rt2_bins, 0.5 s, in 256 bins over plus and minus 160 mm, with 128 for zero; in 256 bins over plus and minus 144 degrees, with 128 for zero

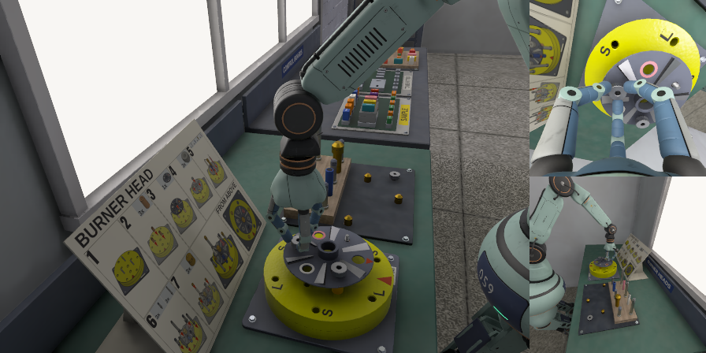R 451 -45 968, 0 0 -100, -90 44 0, 22, tips 0 -19 146, 16 9 146, -17 10 146. Base. Camera 542 529 1448, -5 -86 -51, -99 9 -5

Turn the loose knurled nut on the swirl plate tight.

0 128 128 128 128 128 72 243 128 131 127 125 126 125 130 126 126 128 128 128
